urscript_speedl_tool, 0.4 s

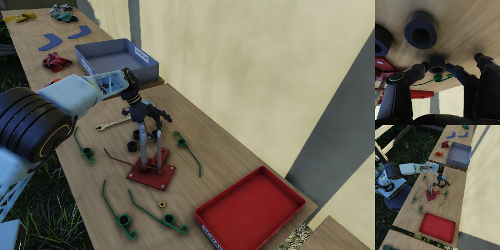R -85 682 748, 48 87 -9, 32 -8 94, 35, tips 0 -31 175, 30 94 176, 0 27 177, -30 96 176. Base. Camera 716, 6 64 77, 100 -9 0

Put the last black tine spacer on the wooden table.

speedl(in_tool([0.005, -0.001, 0.014, 0.00, 0.00, 0.00]), a=5)
rq_move(221)
set_thumb([0.000, -0.040, 0.013])
set_index([0.000, 0.000, 0.000])
set_middle([0.000, 0.052, 0.021])
set_ring([0.000, 0.000, 0.000])
set_base([0.000, 0.000, 0.000])
